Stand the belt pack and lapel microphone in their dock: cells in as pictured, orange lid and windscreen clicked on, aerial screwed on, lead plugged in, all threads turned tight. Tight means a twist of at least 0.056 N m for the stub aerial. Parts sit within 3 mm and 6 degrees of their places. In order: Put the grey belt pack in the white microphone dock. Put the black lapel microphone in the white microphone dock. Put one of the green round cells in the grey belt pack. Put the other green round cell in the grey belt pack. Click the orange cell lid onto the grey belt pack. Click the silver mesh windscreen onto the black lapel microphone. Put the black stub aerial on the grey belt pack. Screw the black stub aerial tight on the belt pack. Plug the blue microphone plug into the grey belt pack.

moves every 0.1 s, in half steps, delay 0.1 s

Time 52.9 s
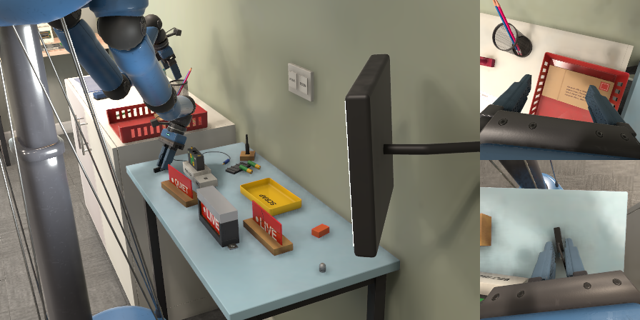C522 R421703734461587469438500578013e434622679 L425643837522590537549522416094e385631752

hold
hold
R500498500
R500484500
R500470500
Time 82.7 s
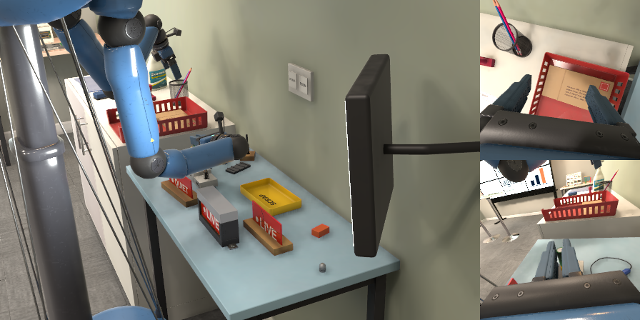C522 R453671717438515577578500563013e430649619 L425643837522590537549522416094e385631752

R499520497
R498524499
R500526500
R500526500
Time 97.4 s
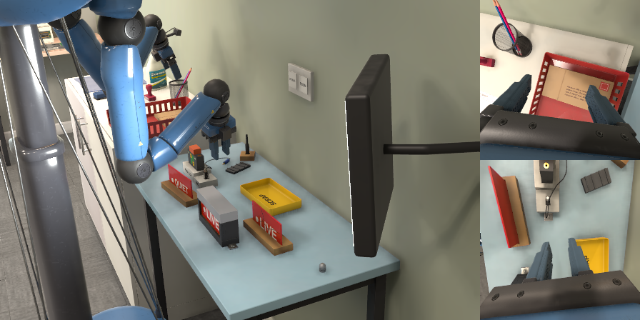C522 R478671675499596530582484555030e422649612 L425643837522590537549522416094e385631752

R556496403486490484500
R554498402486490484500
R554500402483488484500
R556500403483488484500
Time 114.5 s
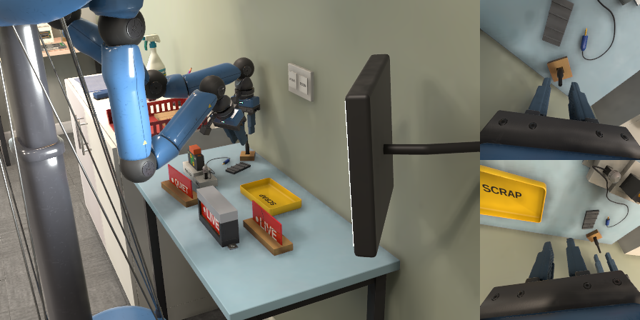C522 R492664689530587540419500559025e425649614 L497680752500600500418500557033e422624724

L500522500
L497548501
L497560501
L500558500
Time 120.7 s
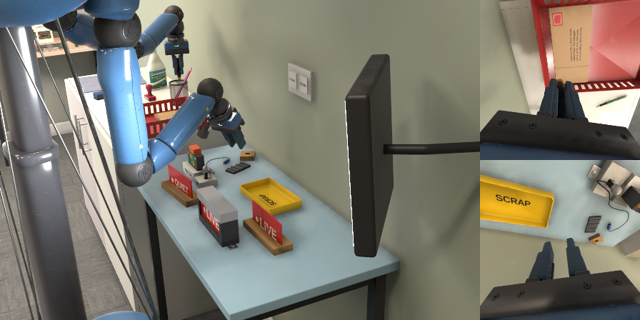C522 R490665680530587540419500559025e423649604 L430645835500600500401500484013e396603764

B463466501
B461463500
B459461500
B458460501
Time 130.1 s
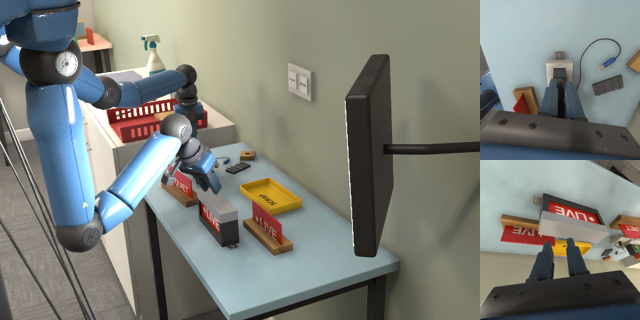C522 R474665603530587540419500559025e407649528 L449678727500600500599500513013e394614669

L500500500500600500500
L500500500500562500500
L500500500500522500500
hold
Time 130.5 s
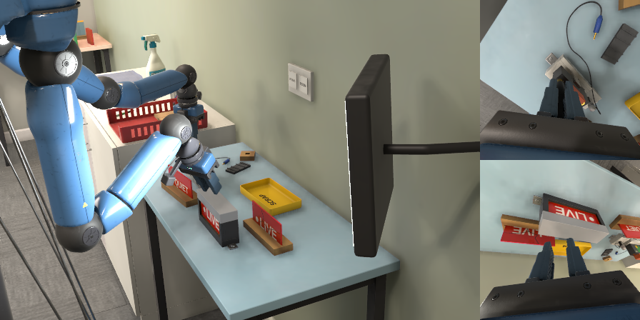C522 R474665603530587540419500559025e407649528 L449678727500600500585500448013e394614669

hold
L500500500500500500510
hold
hold
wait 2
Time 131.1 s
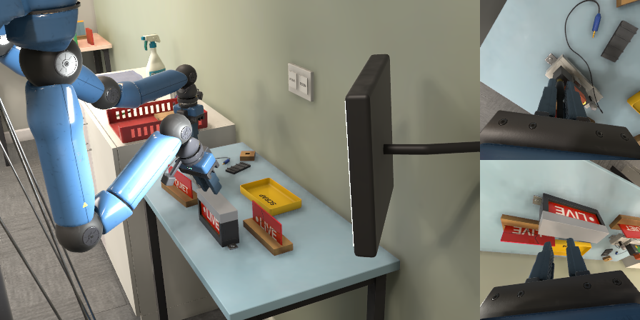C522 R474665603530587540419500559025e407649528 L449678727500600500585500447023e394614669

hold
L498498499500478500500
L500498500500436500500
L500500500500406500500
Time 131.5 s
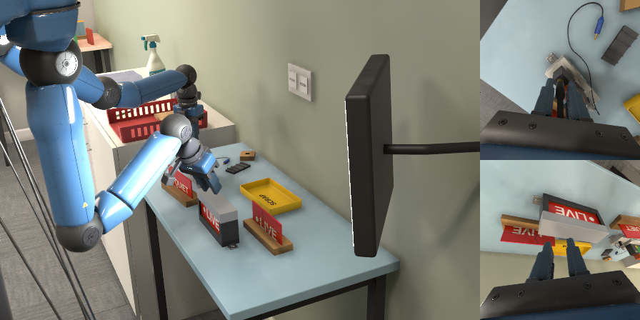C522 R474665603530587540419500559025e407649528 L449678727500600500591500458023e394614669

L500500500500398500500
L500500500500396500500
L500498500500396500500
L501498498500396500500
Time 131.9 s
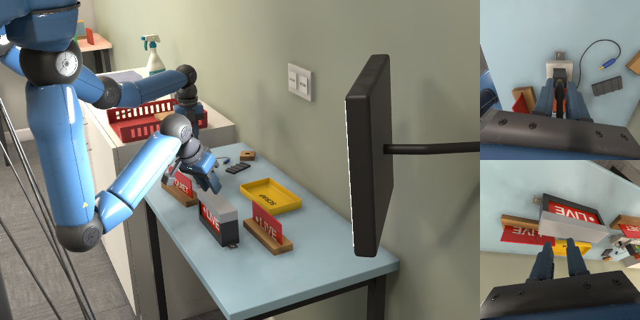C522 R474665603530587540419500559025e407649528 L449678727500600500594500534023e394614669

L499500497500396500500
L498500499500396500500
L500498500500396500500
L500498500500396500500
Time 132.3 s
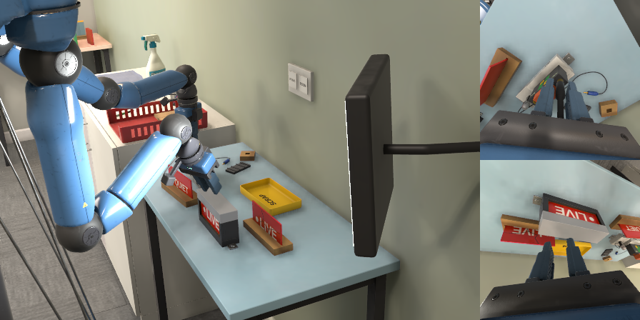C522 R474665603530587540419500559025e407649528 L449678727500600500543500590023e394614669

L500500500500396500500
L500500500500396500500
L500498500500398500500
L500498500500398500500
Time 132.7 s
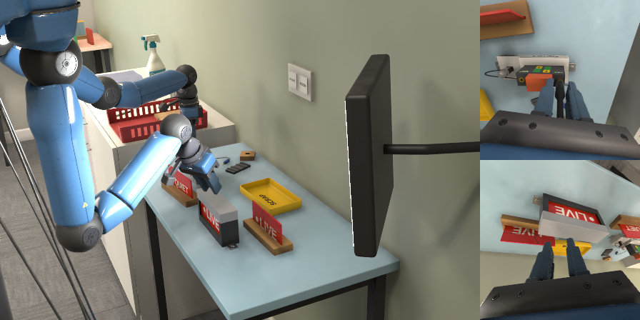C522 R474665603530587540419500559025e407649528 L449678727500600500466500594023e394614669

L500500500501396498500
L500500500501396498500
L498500499498396499500
L500498500498396499500
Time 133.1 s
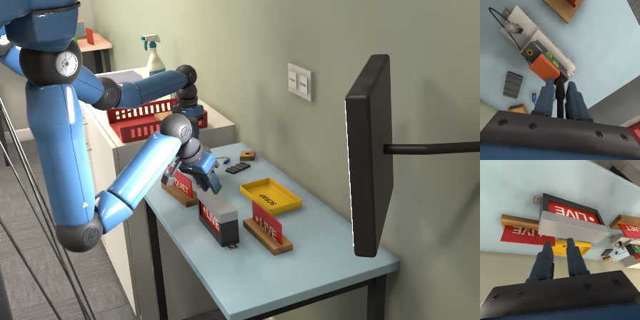C522 R474665603530587540419500559025e407649528 L449678727500600501410500543023e394614668

L500498500500398500500
L500498500500398500500
L500500500500396500500
L500500500500396500500
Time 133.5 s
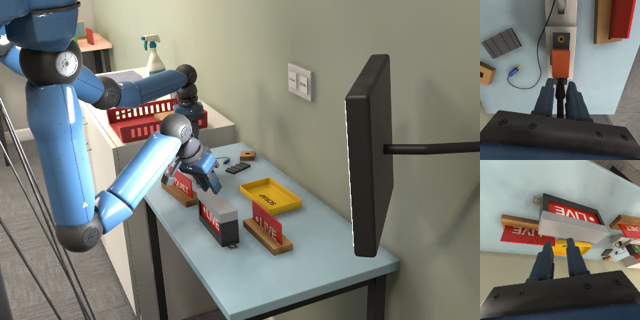C522 R474665603530587540419500559025e407649528 L449678727500600500406500467023e394614669

L500500500500396500500
L498500499500396500500
L498498499501396498500
L500500500501396498500
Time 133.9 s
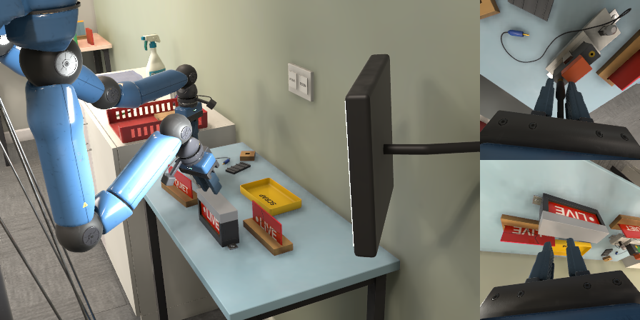C522 R474665603530587540419500559025e407649528 L449678727500600500457500410023e394614669

L500500500500396500500
L500498500498398499500
L501498498500398500500
L500500500500420500477
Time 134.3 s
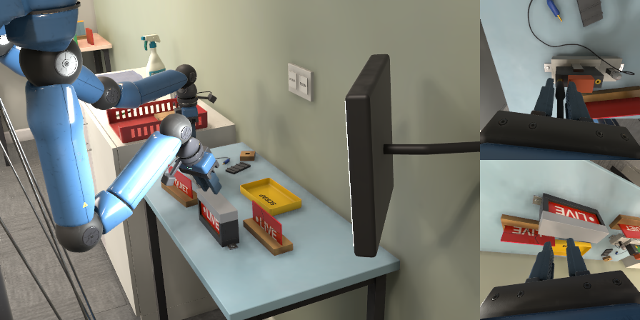C522 R474665603530587540419500559025e407649528 L449678727500600500533500405023e394614669

L500500500500462500500
hold
hold
hold
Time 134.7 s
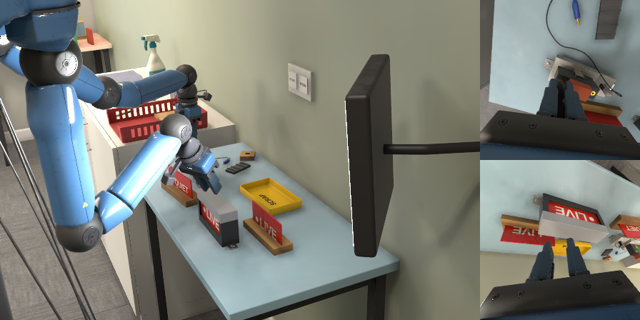C522 R474665603530587540419500559025e407649528 L449678727500600500556500417014e394614669

hold
hold
hold
L500498500500546500500
L500500500500594500500
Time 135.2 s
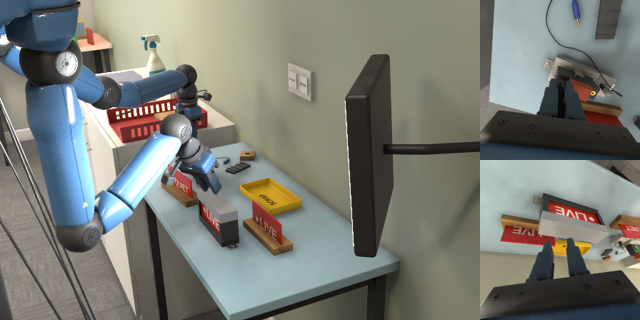C522 R474665603530587540419500559025e407649528 L449678727500600500552500415014e394614669

L500498500500610500500
L498498499500610500500
L498500499500610500500
L500500500500610500500
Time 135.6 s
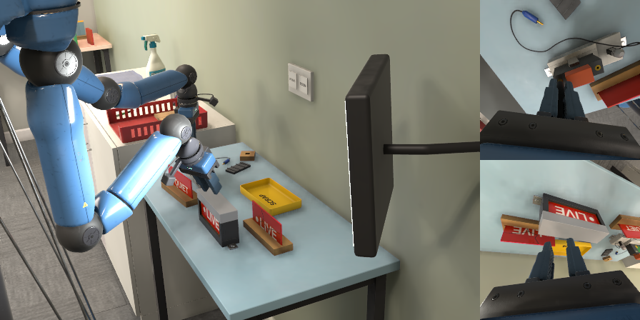C522 R474665603530587540419500559025e407649528 L449678727500600500473500404014e394614669

L500498500500610500500
L500500500500610500500
L500500500500612500500
L500498500502612501500
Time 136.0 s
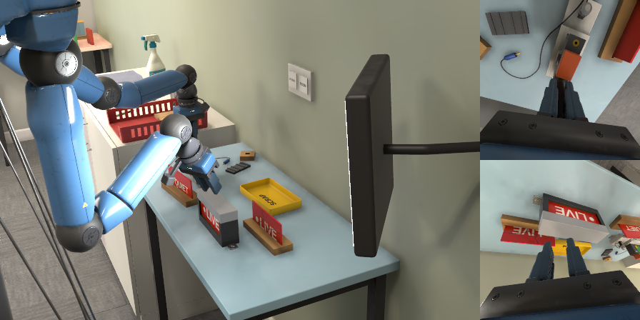C522 R474665603530587540419500559025e407649528 L449678727500600500411500455014e394614669

L500498500502610501500
L500500500500610500500
L499500502500610500500
L500500500500610500500
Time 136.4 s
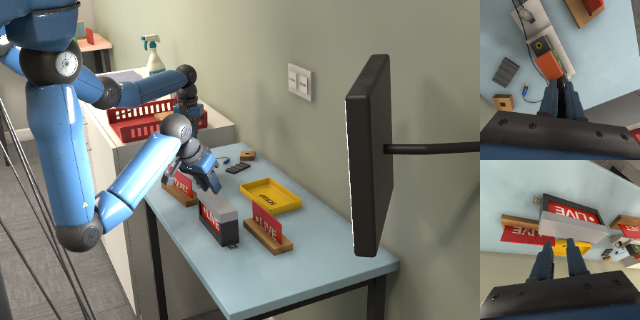C522 R474665603530587540419500559025e407649528 L449678727500600500407500536014e394614669

L500500500502610501500
L500500500503610499500
L500500500501610498500
L502500501500612500500
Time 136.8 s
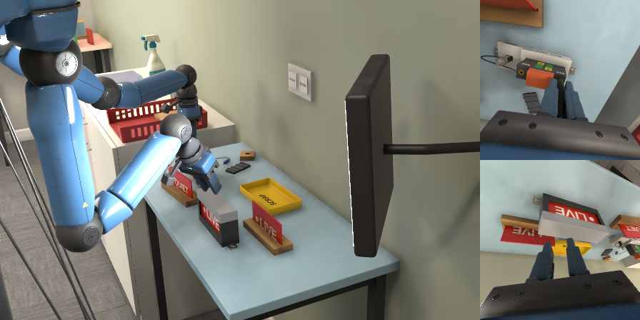C522 R474664603530587540419500559025e407649528 L449678727500600500464500593014e394614669

L502500501502612501500
L502500501501612498500
L500500500501610498500
L500500500501610498500
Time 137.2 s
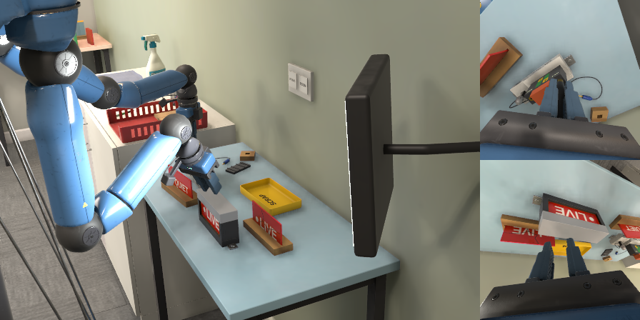C522 R474665603530587540419500559025e407649528 L449678727500600500546500589014e394614669

L502500501500610500500
L502500501500610500500
L501498498501610498500
L500500500501612498500
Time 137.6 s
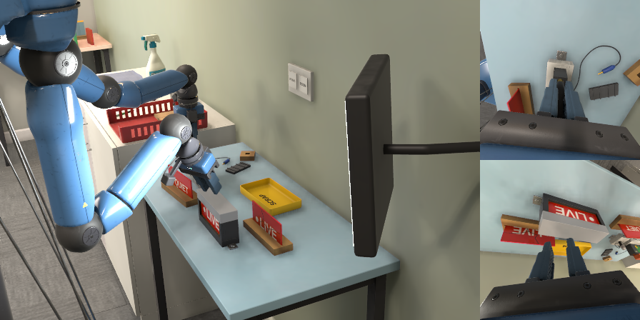C522 R474665603530587540419500559025e407649528 L449678727500600500596500526014e395613669

L500500500500612500500
L500500500500602500500
L500498500500564500500
L500498500500524500500
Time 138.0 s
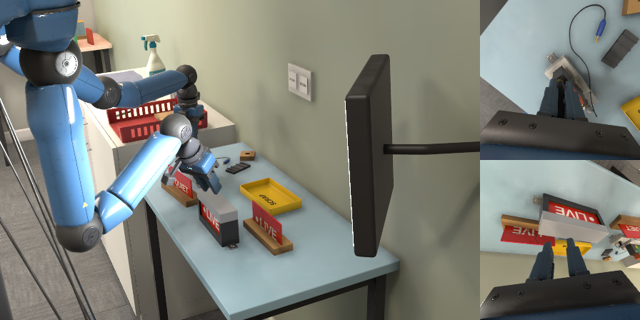C522 R474665603530587540419500559025e407649528 L449678727500600500588500452014e394614669

hold
hold
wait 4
L498498499
hold
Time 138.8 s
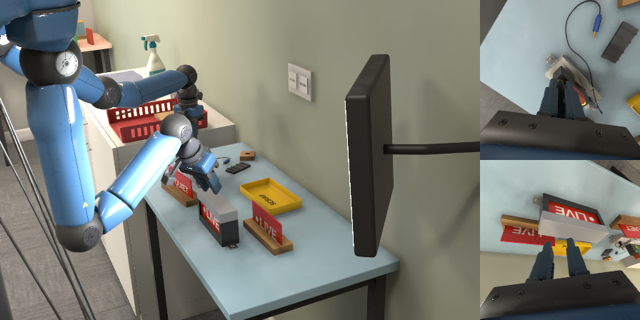C522 R474665603530587540419500559025e407649528 L449678727500600500585500448014e394614669

hold
hold
L501498498500500500510
hold
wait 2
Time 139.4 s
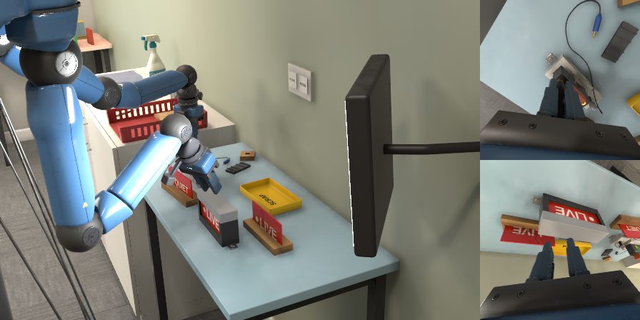C522 R474665603530587540419500559025e407649528 L449678727500600500585500448019e394614668

L500498500500476500500
L500498500500434500500
L498500499500408500500
L498500499501400498500
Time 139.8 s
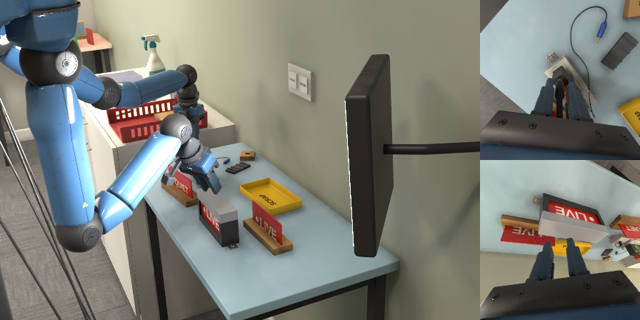C522 R474665603530587540419500559025e407649528 L449678727500600500595500469024e394614669

L500500500501396498500
L500500500498396499500
L500500500498396499500
L500498500500396500500
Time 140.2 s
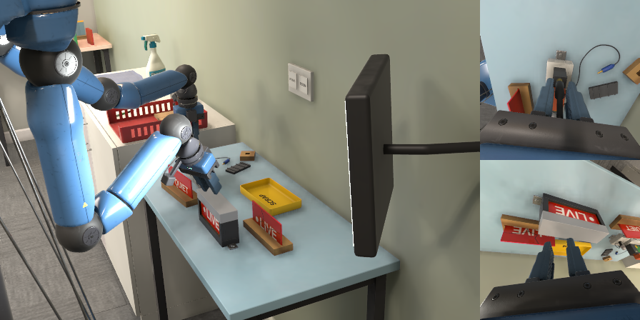C522 R474665603530587540419500559025e407649528 L449678727500600500590499544024e394614668

L500498500500398500500
L500500500500398500500
L498500499500396500500
L500498500500396500500
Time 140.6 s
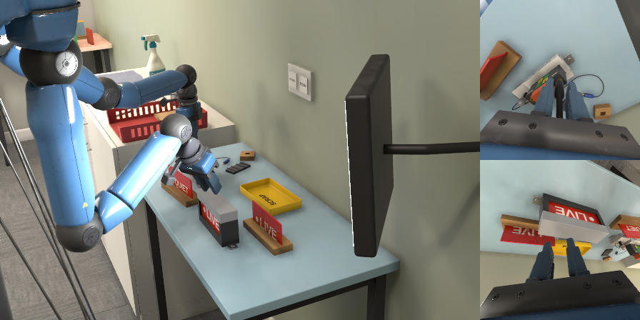C522 R474665603530587540419500559025e407649528 L449678727500600501533499594024e394614668

L500498500498396499500
L500500500498396499500
L498500499500398500500
L500498500500398500500
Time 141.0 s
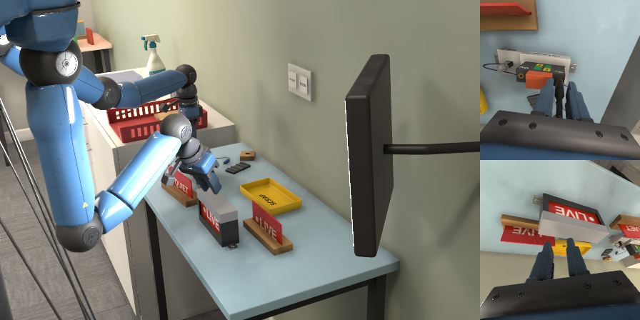C522 R474665603530587540419500559025e407649528 L449678727500600500456500590024e394614669

L500500500500396500500
L500500500500396500500
L500500500500396500500
L500498500500398500500
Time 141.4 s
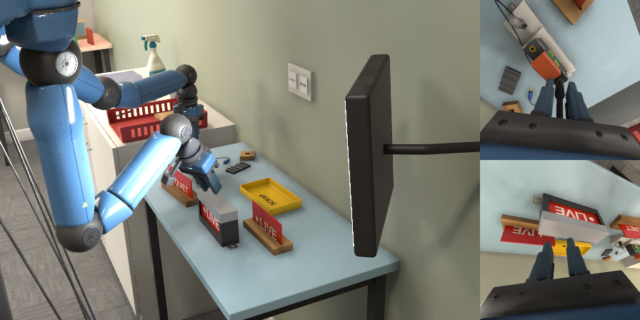C522 R474665603530587540419500559025e407649528 L449678727500600500406500533024e394614669

L500498500500398500500
L498498499501396498500
L498500499501396498500
L500500500498396499500
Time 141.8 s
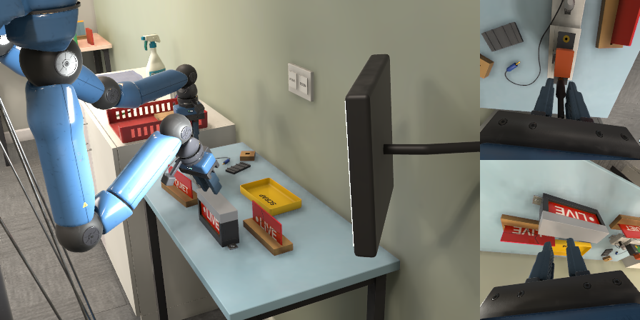C522 R474665603530587540419500559025e407649528 L449677727500600501410500457024e394614668

L500500500498396499500
L500500500500396500500
L501500498500398500500
L501498498500398500500
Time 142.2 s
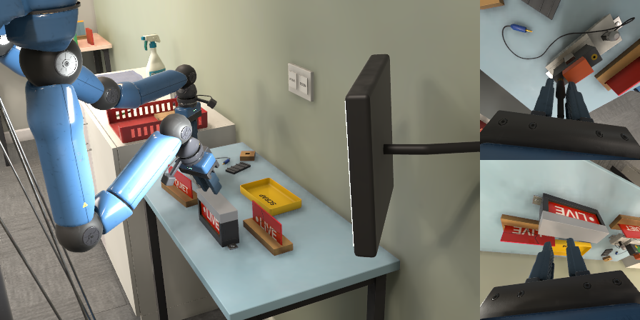C522 R474665603530587540419500559025e407649528 L449678727500600500466500406024e394614669

L500498500500396500500
L500498500500396500500
L500498500500420500476
L500500500500462500500
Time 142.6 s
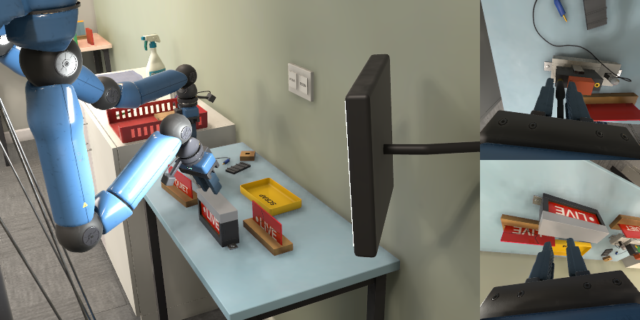C522 R474665603530587540419500559025e407649528 L449678727500600500542500409024e394614669

hold
hold
hold
hold
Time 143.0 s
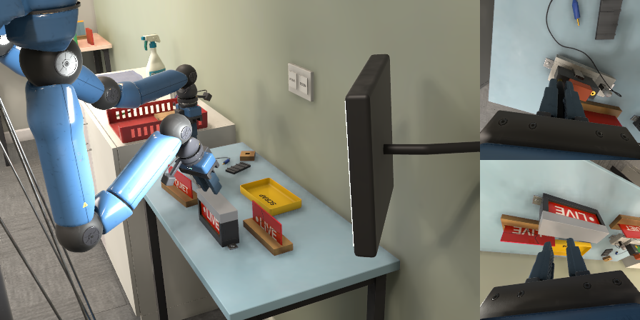C522 R474665603530587540419500559025e407649528 L449678727500600500557500418014e394614669

hold
L498500499500548500500
L498500499500594500500
L498500499500608500500
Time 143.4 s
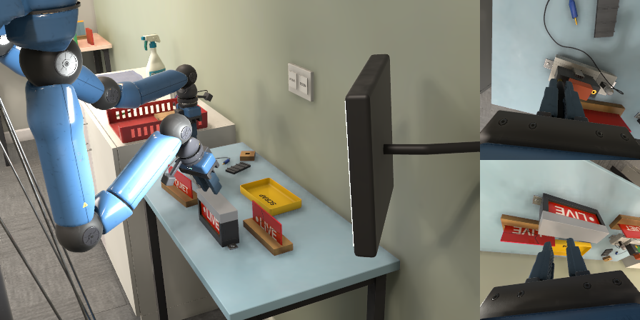C522 R474665603530587540419500559025e407649528 L449678727500600500544500410014e394614669

L500500500500610500500
L500500500500610500500
L500500500500610500500
L500500500500610500500
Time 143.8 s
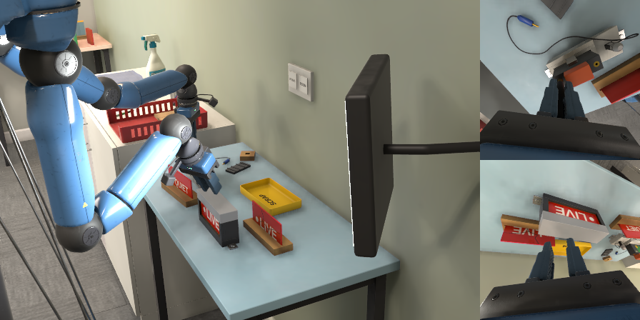C522 R474665603530587540419500559025e407649528 L449678727500600500464500407014e394614669

L500500500500610500500
L500500500500612500500
L500500500500612500500
L500500500502610501500
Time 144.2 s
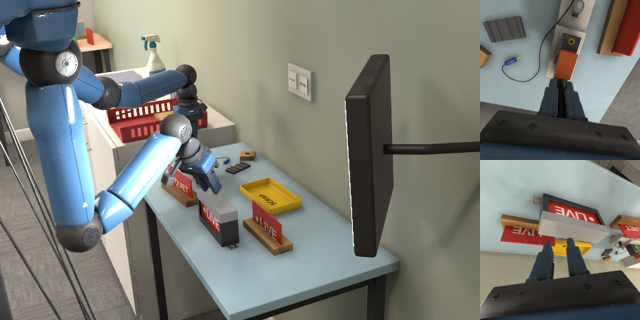C522 R474665603530587540419500559025e407649528 L449678727500600500407500464014e394614669

L500500500502610501500
L499500502500610500500
L499500502500610500500
L500500500502612501500
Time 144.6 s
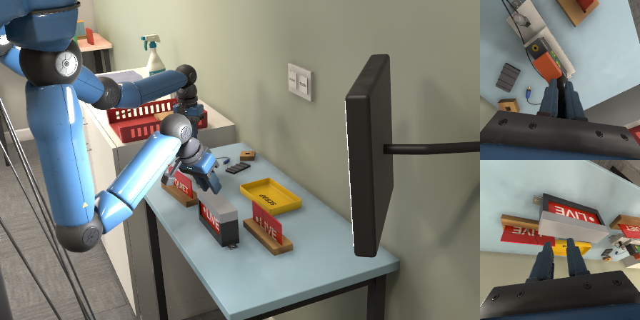C522 R474664603530587540419500559025e407649528 L449678727500600500411500545014e394614669

L500500500503612499500
L502500501501610498500
L502500501500610500500
L502500501502610501500
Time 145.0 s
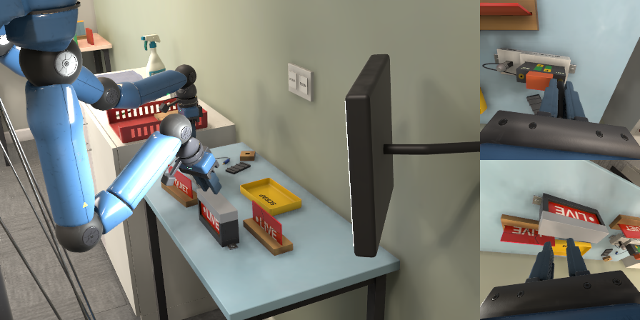C522 R474664603530587540419500559025e407649528 L449678727500600500474500597014e394614669

L501500498501612498500
L501500498501612498500
L500500500500610500500
L502500501500610500500
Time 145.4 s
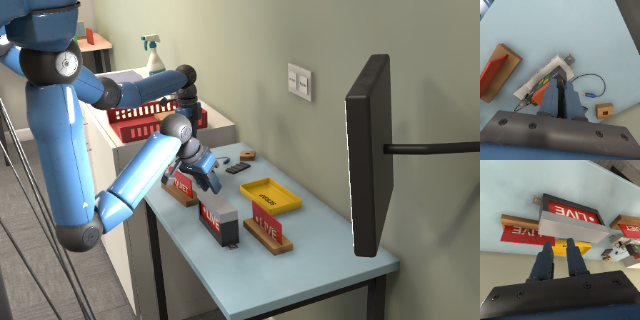C522 R474665603530587540419500559025e407649528 L449678727500600500554500584014e394614668

L500500500500610500500
L500500500501612498500
L500500500500612500500
L500500500500612500500
